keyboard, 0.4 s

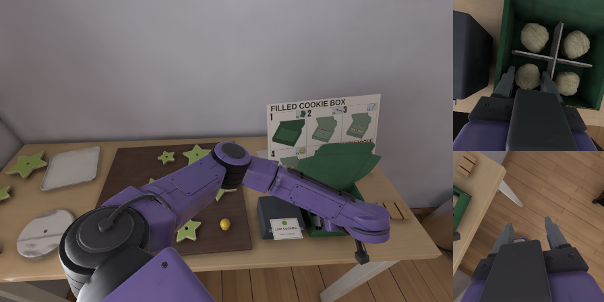R 509 481 4, 34 88 33, 69 0 -72, 66. L 310 638 328, -2 88 47, 100 0 5, 55. Base. Head 46 45. Camera 668, 0 71 71, 100 0 0

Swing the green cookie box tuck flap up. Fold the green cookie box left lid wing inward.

R> d1 r5 w11 e3 j3 x36 L> r14 s2 z3
